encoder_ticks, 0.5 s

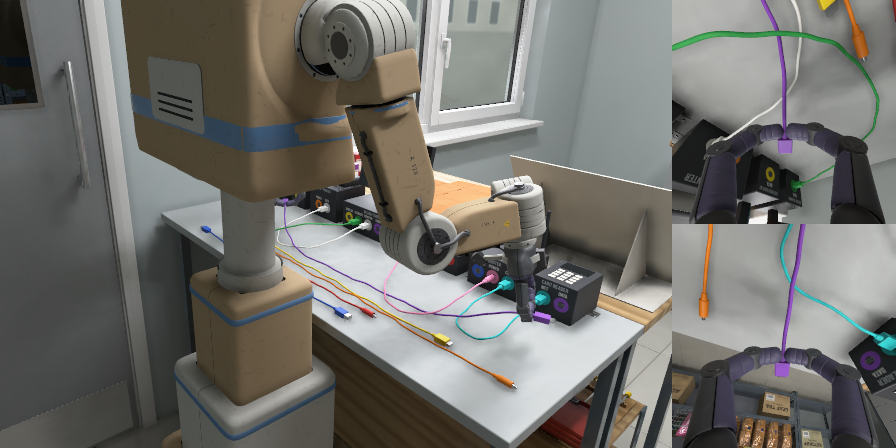R joints 9 8 16 93 -60 -97 19, 361 -396 873, 10 -25 -96, 92 40 0, 1, tips 0 -10 130, 0 8 131. L joints 3 9 10 100 -35 -94 -10, 359 389 874, 15 22 -96, -82 58 1, 1, tips 0 10 130, 0 -8 130. Torso joints 645. Base. Camera -466 -789 1373, 61 70 -36, 76 -65 2
2152,2145,2226,3102,1369,942,2267,1,0,-10,130,0,8,131,2081,2156,2167,3181,1645,982,1932,1,0,10,130,0,-8,130,645,0,0,2048

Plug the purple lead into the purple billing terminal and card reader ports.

2213,2217,2216,3016,1237,1084,2044,0,0,-8,129,0,4,129,2156,2117,1991,3132,1583,1000,1871,0,0,6,128,0,-1,127,645,0,0,2048
